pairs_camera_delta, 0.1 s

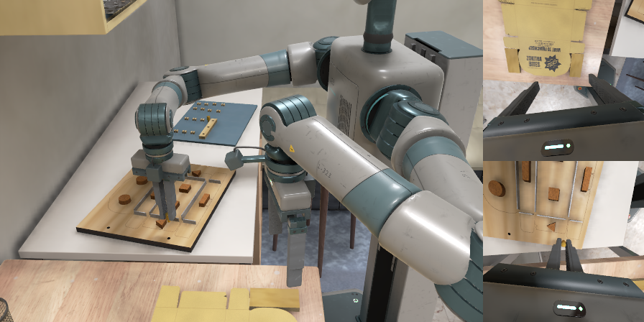R -183 131 1139, 3 86 51, 96 11 -26, 12. L 77 163 823, 3 86 50, -16 -49 86, 128. Base. Camera 761, -3 -87 -50

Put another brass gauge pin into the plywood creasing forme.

R: position x=-1 y=+26 z=-4 rotation rx=-0.4 ry=-0.2 rz=+0.2 grip=-12 | L: position x=+0 y=+0 z=+0 rotation rx=-0.1 ry=+0.0 rz=+0.0 | base forward=+0 left=+0 turn_left=+0.0
